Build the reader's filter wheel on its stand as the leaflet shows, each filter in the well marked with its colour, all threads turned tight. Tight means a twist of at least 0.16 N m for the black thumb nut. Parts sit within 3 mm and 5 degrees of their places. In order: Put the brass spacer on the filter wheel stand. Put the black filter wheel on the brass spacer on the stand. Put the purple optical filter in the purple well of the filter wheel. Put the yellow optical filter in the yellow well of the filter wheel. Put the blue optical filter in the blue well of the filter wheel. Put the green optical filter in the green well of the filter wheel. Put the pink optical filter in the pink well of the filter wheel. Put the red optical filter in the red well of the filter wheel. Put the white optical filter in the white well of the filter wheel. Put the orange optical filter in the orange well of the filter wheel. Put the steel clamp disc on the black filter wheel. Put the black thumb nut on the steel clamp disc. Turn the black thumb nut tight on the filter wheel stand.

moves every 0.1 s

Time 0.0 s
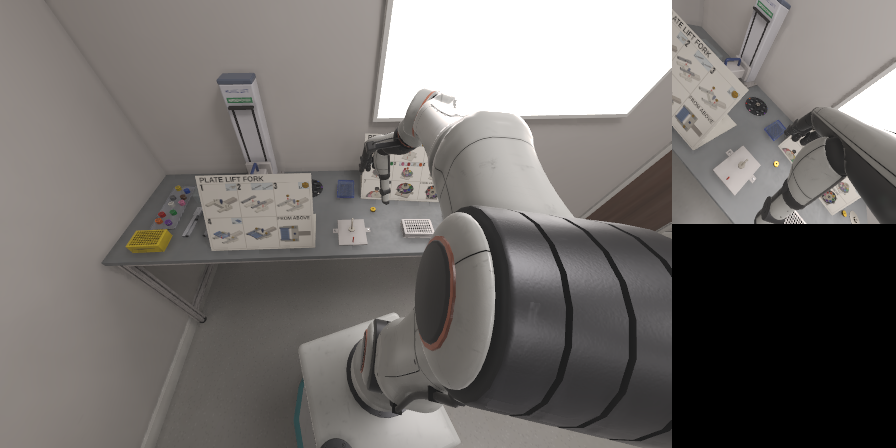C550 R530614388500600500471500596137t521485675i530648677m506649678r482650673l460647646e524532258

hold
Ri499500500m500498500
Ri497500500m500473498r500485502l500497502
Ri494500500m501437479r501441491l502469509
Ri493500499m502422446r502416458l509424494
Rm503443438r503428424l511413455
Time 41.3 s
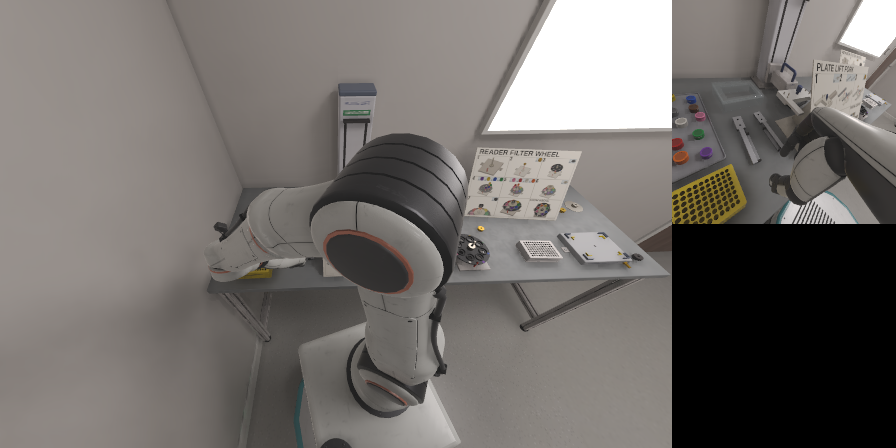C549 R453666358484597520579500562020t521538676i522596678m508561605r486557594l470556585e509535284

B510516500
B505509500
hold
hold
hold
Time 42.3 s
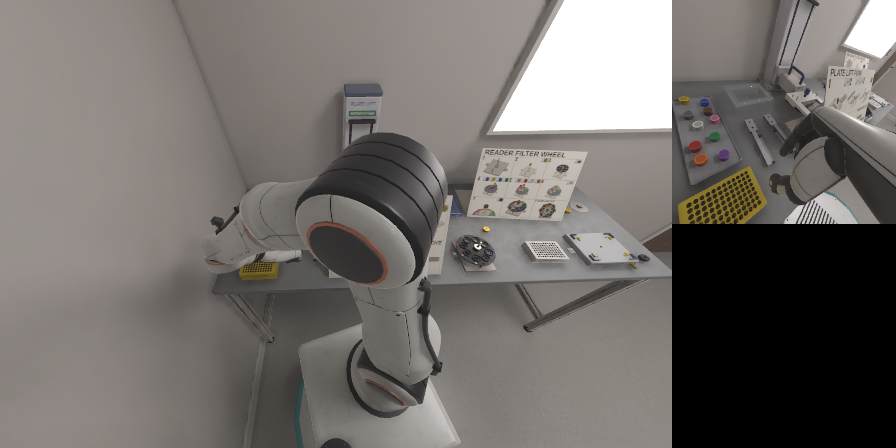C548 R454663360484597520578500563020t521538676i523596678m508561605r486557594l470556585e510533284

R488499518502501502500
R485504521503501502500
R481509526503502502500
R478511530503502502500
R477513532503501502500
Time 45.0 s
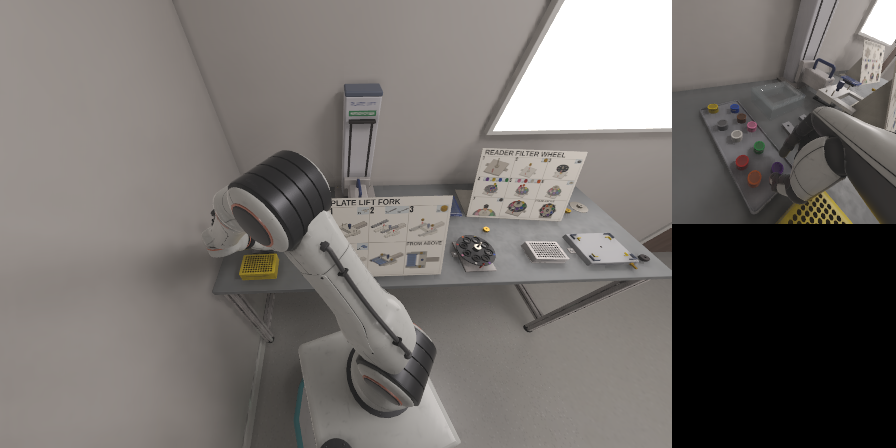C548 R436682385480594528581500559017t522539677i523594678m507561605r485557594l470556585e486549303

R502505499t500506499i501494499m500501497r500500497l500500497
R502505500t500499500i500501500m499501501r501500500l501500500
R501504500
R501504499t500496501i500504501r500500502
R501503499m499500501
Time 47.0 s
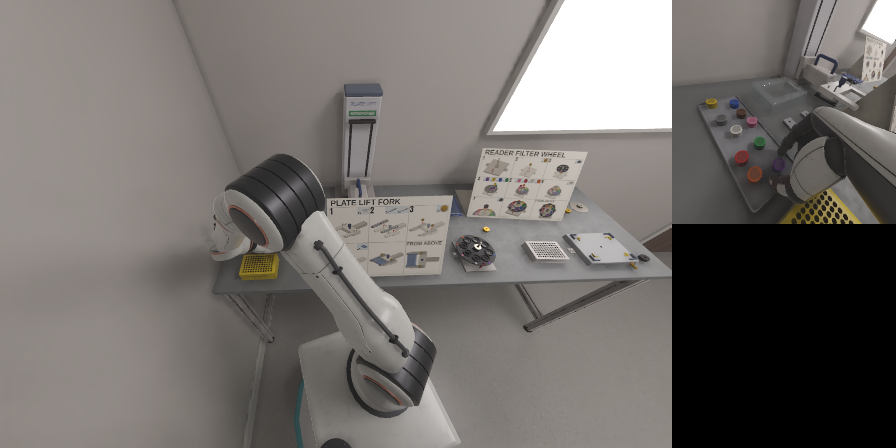C548 R437686385480594528581500559018t521539677i528594678m504562606r486557594l470556585e484551305

Ri500501500m499500500
Rm498500500
Ri500501500
Ri501500500
Rt500502500i499502500
Rt500505500i499500500m499500500
Ri499500500
Rt500505500
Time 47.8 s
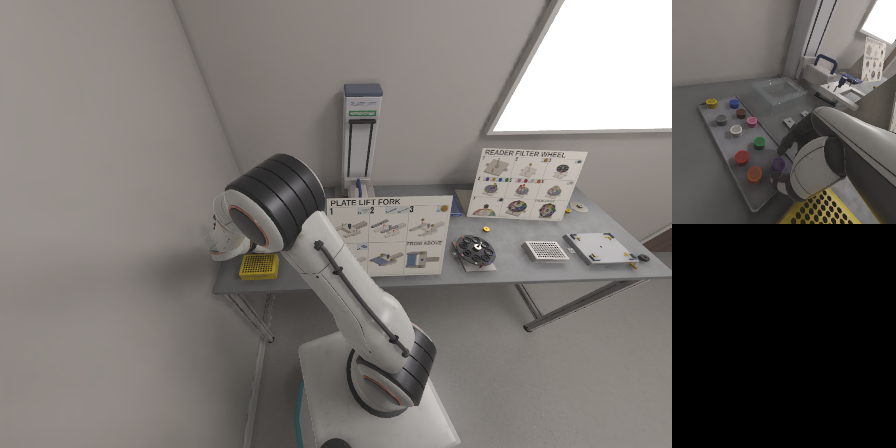C548 R437686385480594528581500559016t521541677i529595678m502562606r486557594l470556585e484550304

Rt500504500m499500500
Rt500504500
Rt500504500
Rt500504500m499500500
Rt500504500
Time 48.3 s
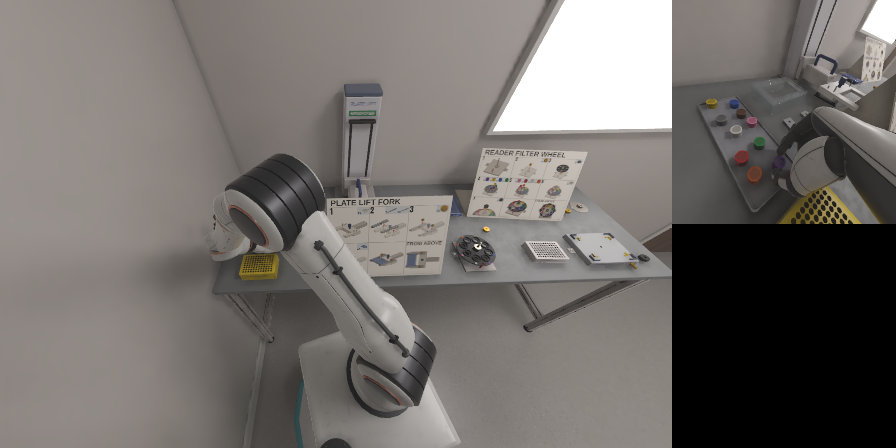C548 R437686385480594528581500559009t521548677i530594678m502562605r486557594l470556585e484550304

Rt500504500
Rt500504500i500505500
Rt500504500i498504500m501500500
Rt500502499i497500499m502500499r500500499
Rt500504498i496494499m503500496r500500497l500500497
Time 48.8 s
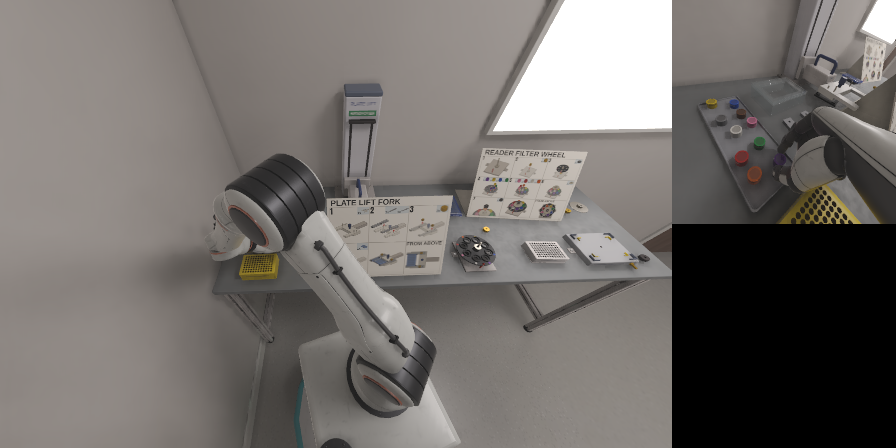C548 R437686385480594528581500559005t522554677i529598678m503561605r486557594l470556585e484550304

Rt500501500i496503500m503500501r501500500l500499500
Rt500498500i497504500r500500501l500500501
Rt500502499i498501499m502501501r500500501l500500501
Rt501506498i499493499m502500496r500500496l501501497
Rt501509498i499491499
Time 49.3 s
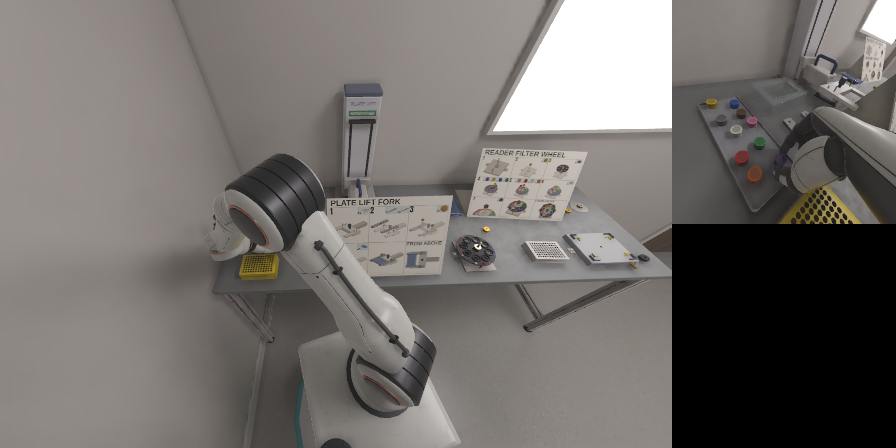C548 R437686385480594528581500559004t522555675i525599677m507562603r486557593l470556584e484550304

Ri499493499m501500495r500500496l501501496
Rm501500495r500500496l501501496
Ri499493499r500500496
Rt500507498m501500496r500501496l500501497
Rm501500496r499501496l500501497
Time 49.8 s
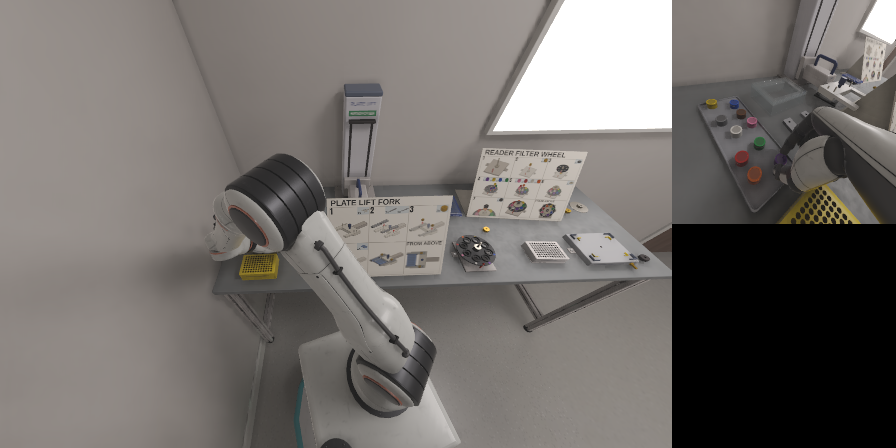C548 R437685385480594528581500559002t522556676i522597678m509561596r486557586l470557578e484550304

hold
Rt500508498i500492498m500500496r499501496l500501497
R501496500
R501491500i501492498m500501497l500501497
R502483500501499500500m500502498r500502498
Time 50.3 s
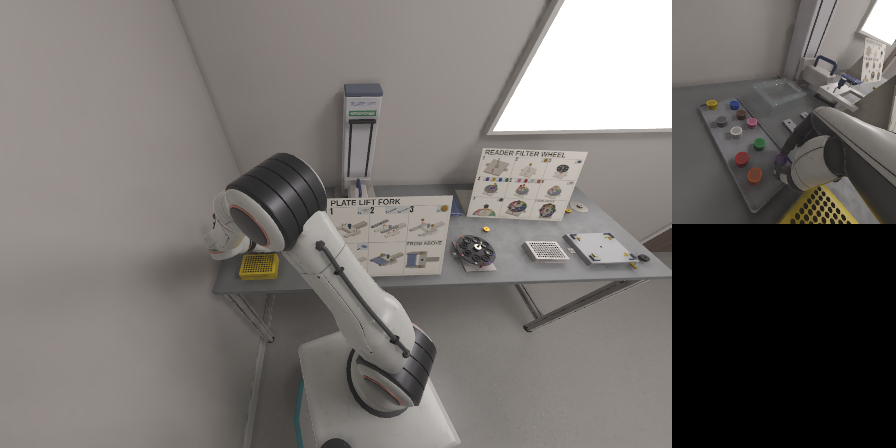C548 R437684385480594528581500559002t521556676i521597678m509562591r486558581l469559574e484550304

R504476500
R506467500501499500500
R508459500502499500500r500502499
R512454498501498500500
R516455496499498499500
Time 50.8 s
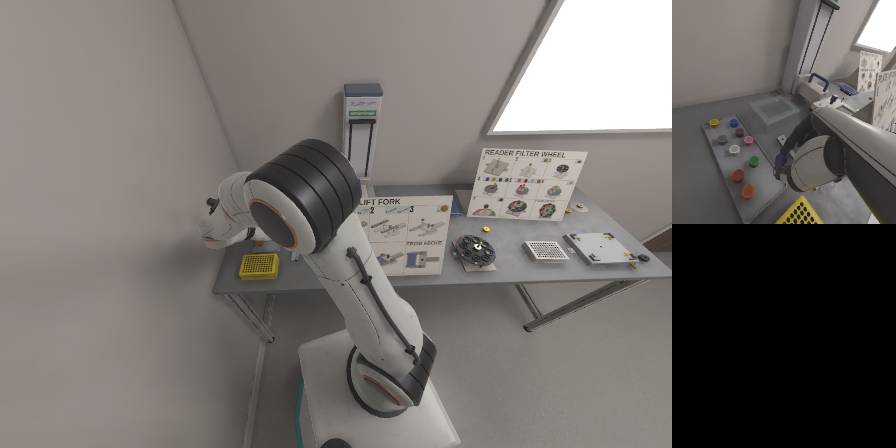C548 R439668385479593529579499561003t521556676i522597678m509563589r486561580l469559572e496541297

R520458493497497498500
R523462490495496497500
R527468487493495496500
R532475484490494495500
R537481480488493495500t499508497
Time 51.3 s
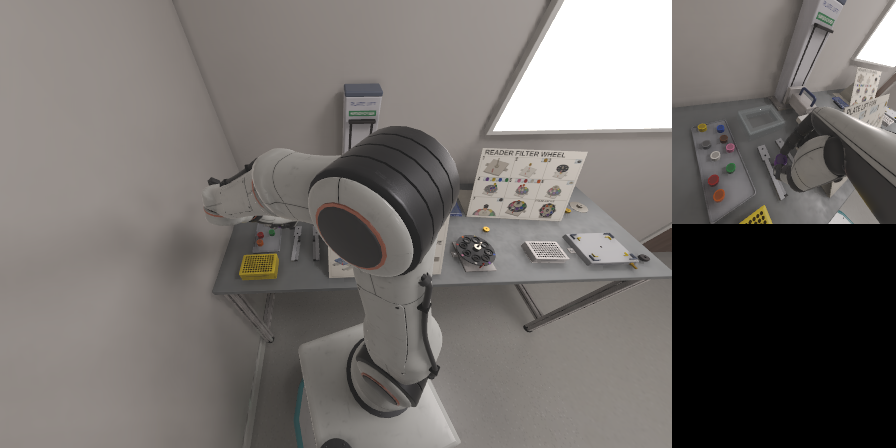C548 R453646379482597517573502568003t521556676i522597678m509563589r486561579l469559572e514533286

R541487476486492494500
R543492475485491494500
R543495476485490495500
R545497476485490495500
R547498477486490496500
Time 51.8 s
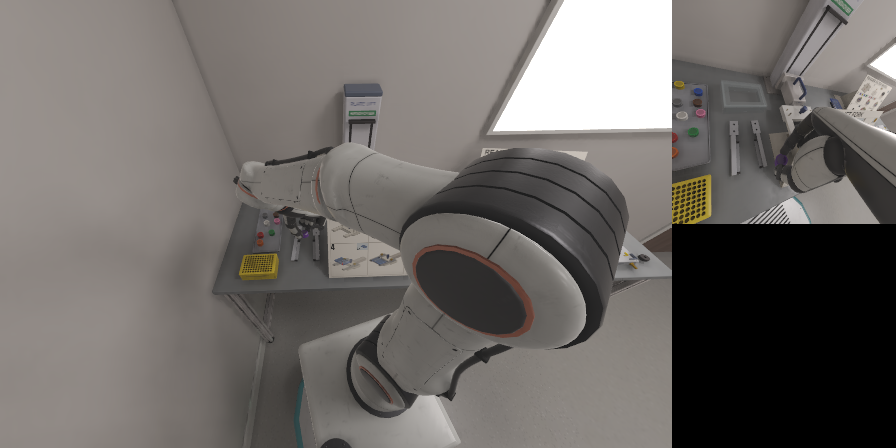C548 R477642364491599488561515578003t519556676i522597678m509563589r486561579l469559572e531530273

R547498480487490497500
R549498483488490497500
R551497487490491498500
R551496490491492499500
R553496494492492500500
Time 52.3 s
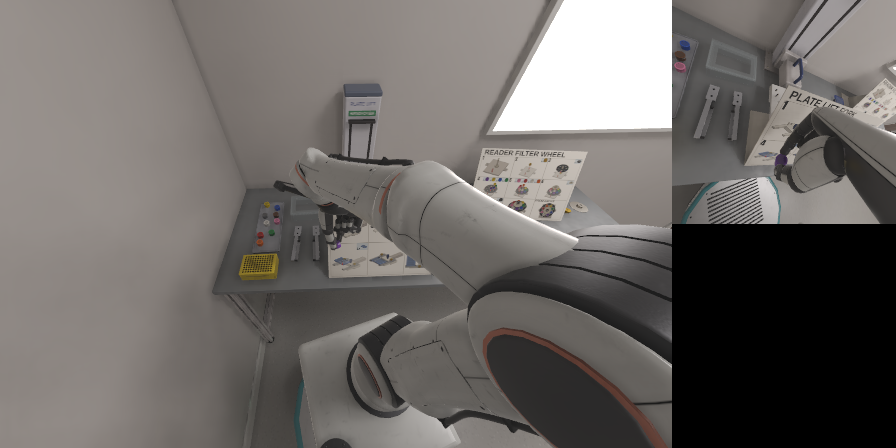C548 R504640354497594467546531583003t519556676i522597678m509563589r486561579l469559572e538532258

R553495497494493501500
R554494500496494501500
R554493503498494501500
R553493504499494501500
R553493505500495500500
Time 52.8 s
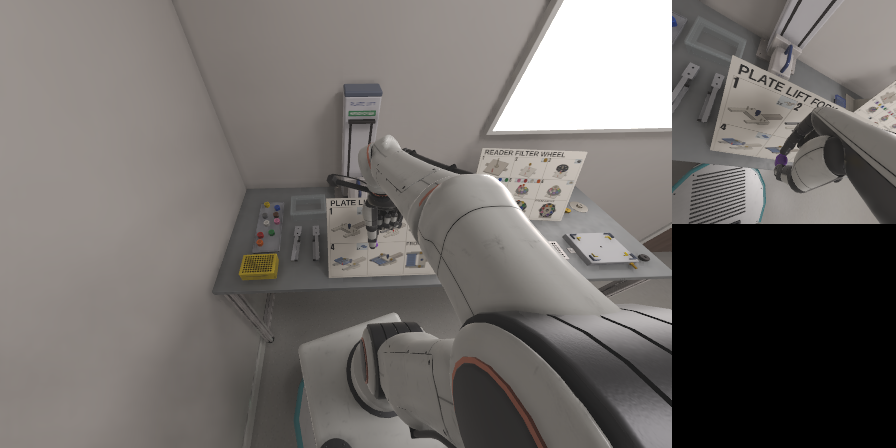C548 R533637354497592460533539586003t519556676i522597678m509563589r486561579l469559572e531533251

R553493507501496501500
R553493508503496501500
R553493508504496501500
R553494507505496501500
R554495507506496502500
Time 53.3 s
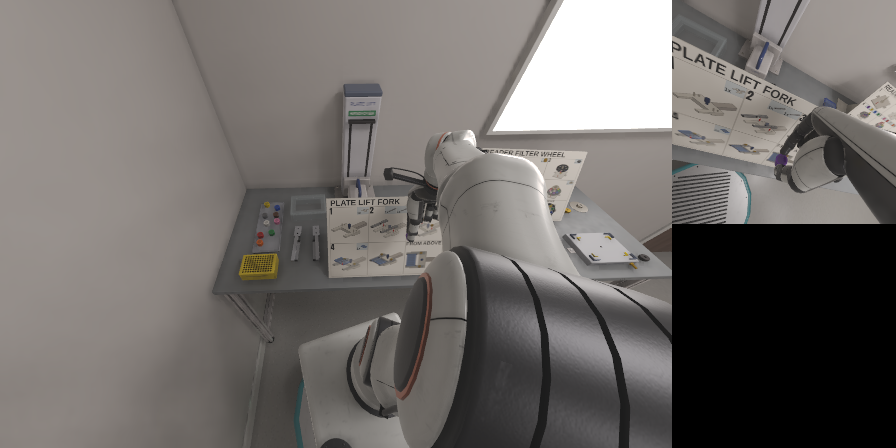C548 R562633358495593465524535590003t519556676i522597678m509563589r486561579l469559572e524532258

R553496507507497502500
R554497506508497502500
R553498504508497503500
R554499503509497504500
R554500502509498505500
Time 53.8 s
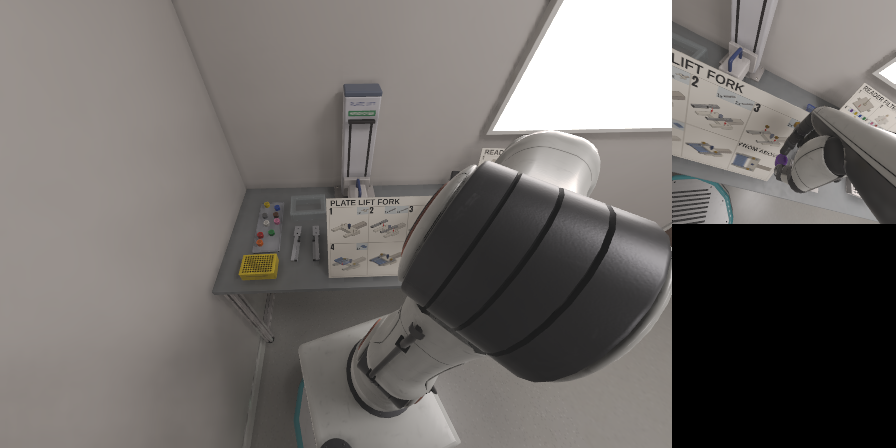C548 R591632362489597478516523596003t519556676i522597678m509563589r486561579l469559572e529530272

R554502500508498505500
R553504499508498505500
R553508498508499506500
R552511497507499507500
R548516497506499506500
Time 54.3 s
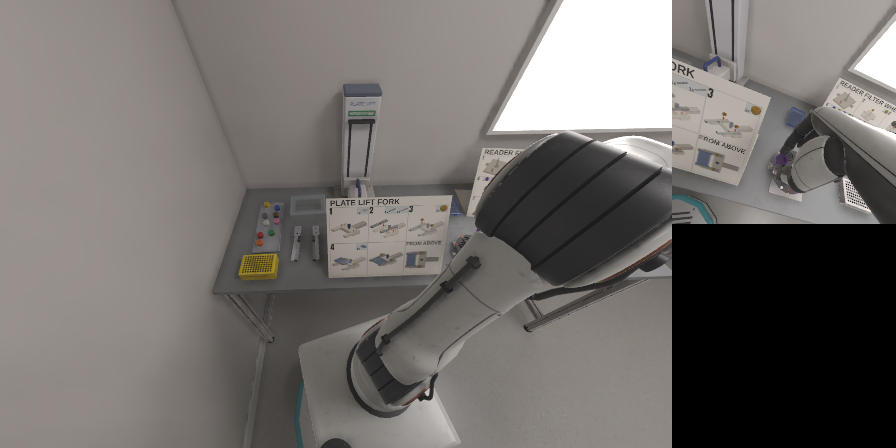C548 R620635362477597492511510599003t519556676i522597678m509563589r486561579l469559572e552534286

R543520497506499505500
R536525498505499505500
R531529499504499504500
R524534500503499503500
R520538501503499503500
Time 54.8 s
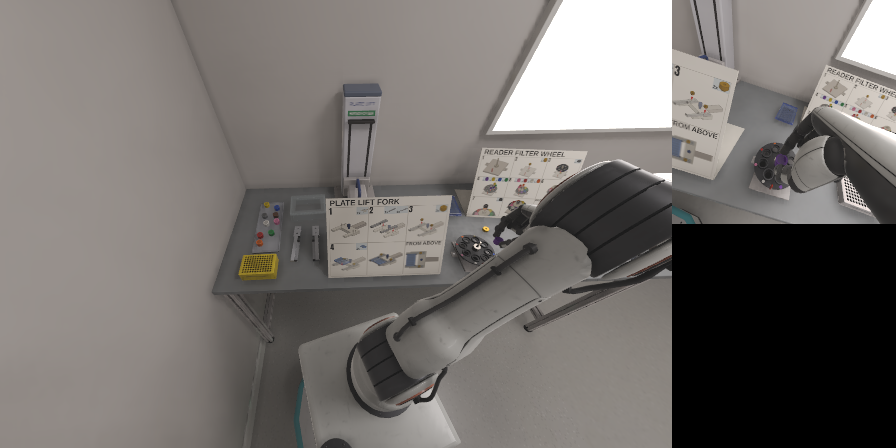C549 R636647362468595500508503600003t519556676i522597678m509563589r486561579l469559572e572543294

R515540503502499502500
R510539504502499500500
R505534504501499499500
R502526503
R500518502500500499500
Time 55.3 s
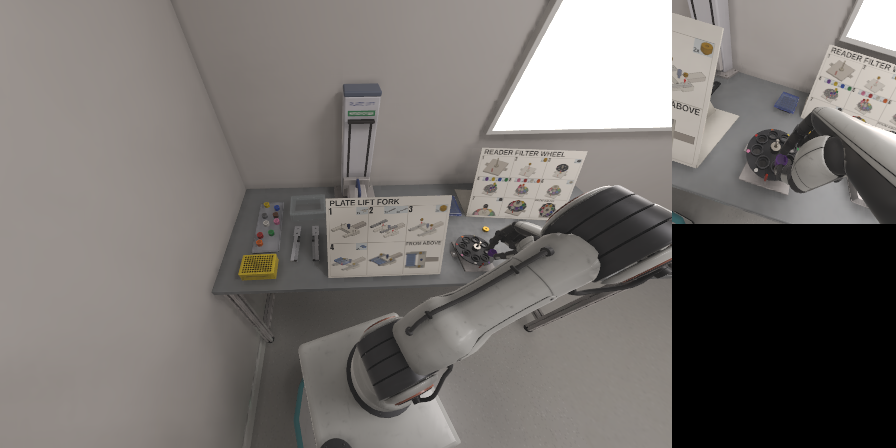C549 R642667364465594502506500600003t519556676i522597678m509563589r486561579l469559572e584554298

R499512501
R499505500
hold
R499499500
hold
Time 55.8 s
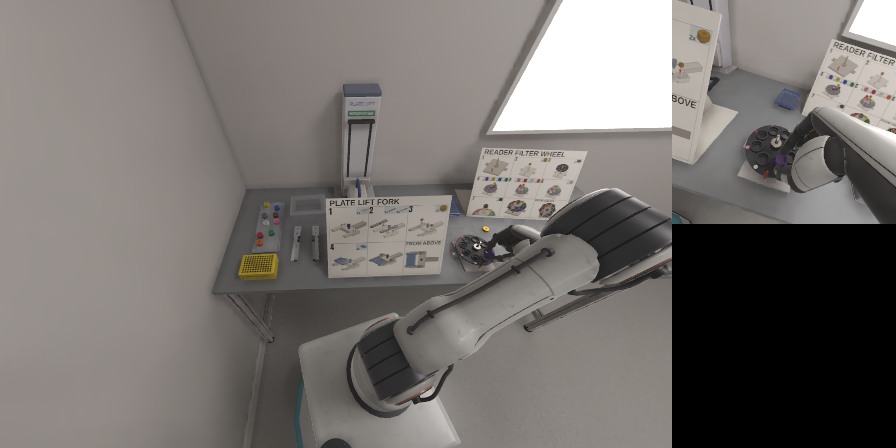C549 R642671364466594502506500600003t519556676i522597678m509563589r486561579l469559572e586556299

hold
Rt502508498
R498499500
R497499500
hold
hold
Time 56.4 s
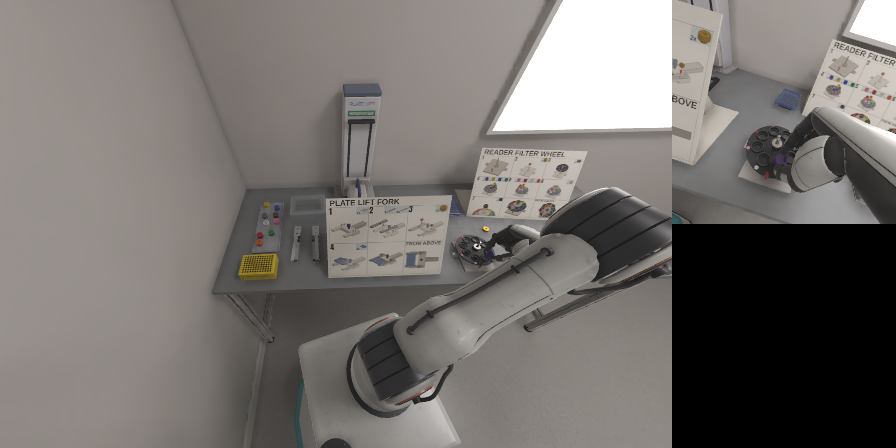C549 R642670364466594502506500600003t520556676i522597678m509563589r486561579l469559572e585555299

R499500500
hold
hold
R499499500501501500500
hold
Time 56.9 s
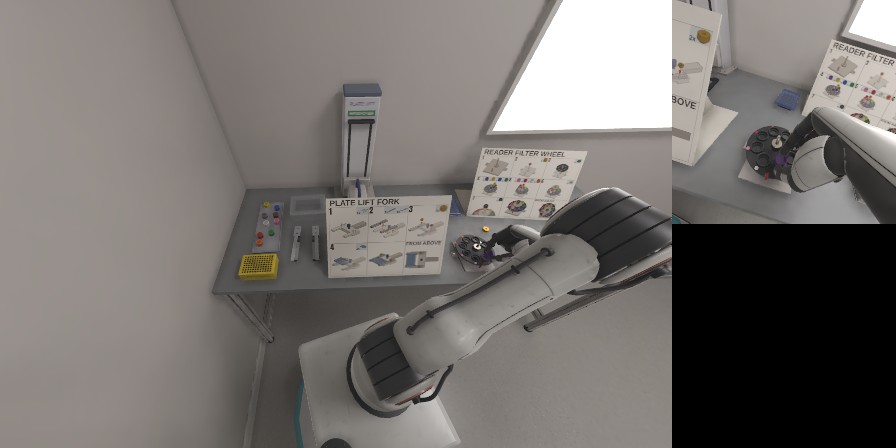C549 R641671364465594503507500600003t520556676i522597678m509563589r486561579l469559572e585555299

R498499500501501500500
R498499501501502501500
hold
R500500500501502500500
R499500500
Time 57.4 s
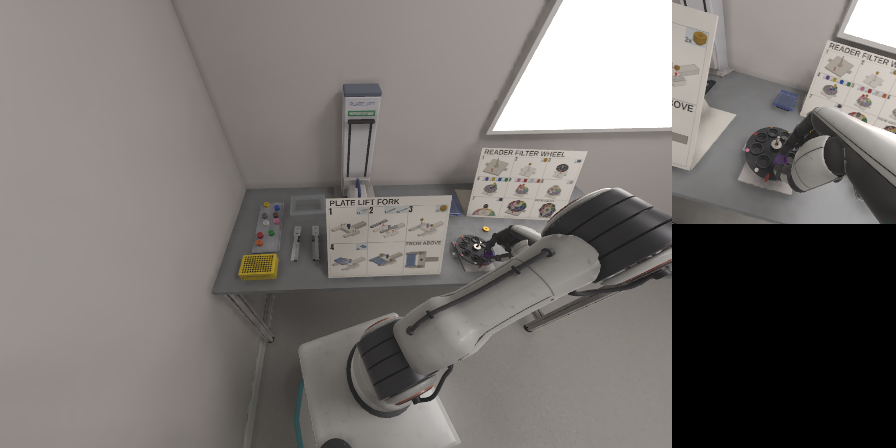C549 R641671365465593505510498599003t520556676i522597678m509563589r486561579l469559572e585555298

R499500500501502500500
R499500501
R498500501500501500500
R498501501500502500500
R499501500501502500500
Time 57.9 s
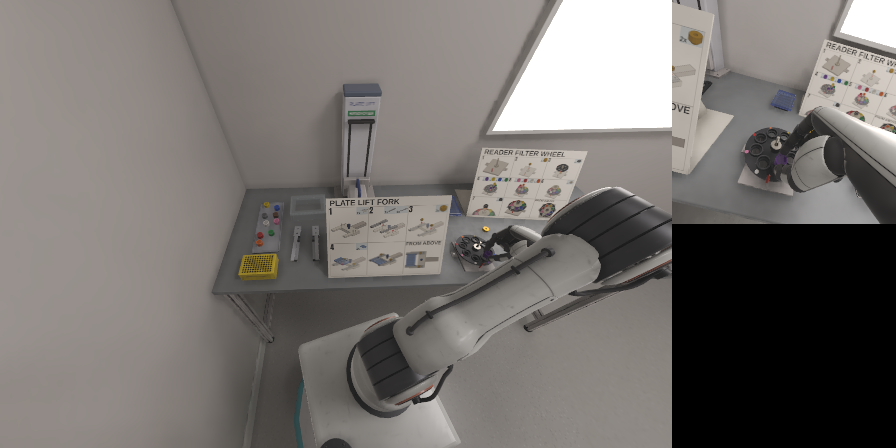C549 R641672365465593507513497599003t520556676i522597678m509563589r486561579l469559572e585554298

R499503500
R499504500
R499505500
R499504500
R499504500
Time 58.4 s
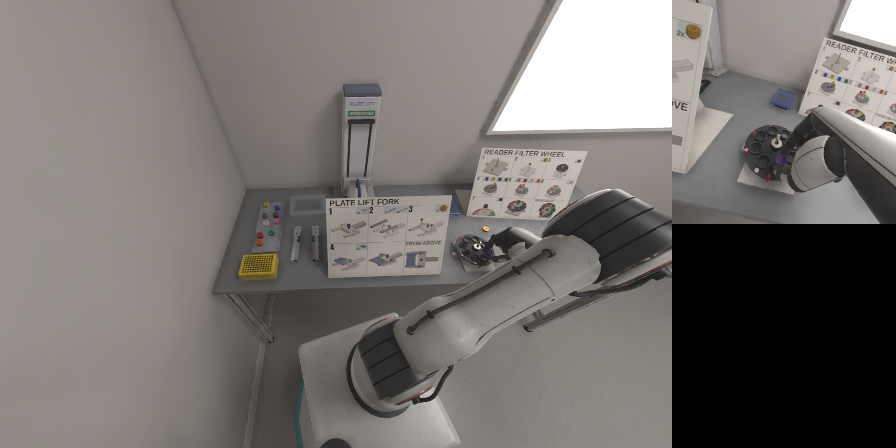C549 R641674366465593508514497599003t520556676i522597677m509563589r486561579l469559572e586555298

R499505500
R499499500t501509497
hold
hold
hold
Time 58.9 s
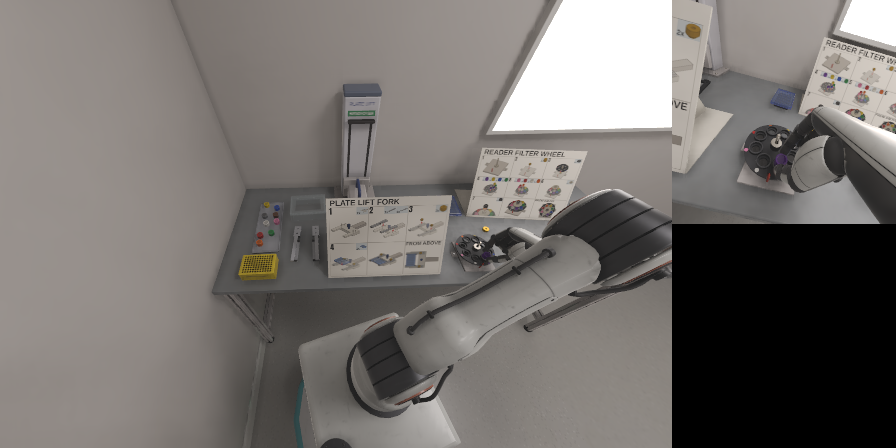C549 R641674366465593508514497599003t520556676i522597677m509563589r486561579l469559572e586555298

hold
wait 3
R499500500
hold
R498501500
hold
